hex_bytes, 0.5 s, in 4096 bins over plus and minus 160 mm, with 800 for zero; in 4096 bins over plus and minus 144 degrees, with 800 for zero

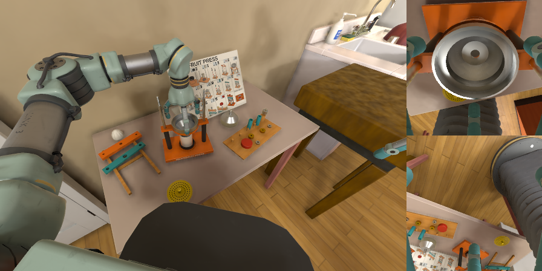R 423 258 148, 0 100 0, -88 0 -48, 142, tips 0 -82 147, 71 41 147, -71 41 147. L -76 423 480, 0 100 0, 73 0 69, 121, tips 0 69 147, 59 -34 147, -59 -34 147. Base. Camera 598, 0 73 68, 100 0 0

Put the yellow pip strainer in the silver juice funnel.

8008008008008008000008008008008008008008008008007FF7FE641800800800256800800800800800800800800800800800800
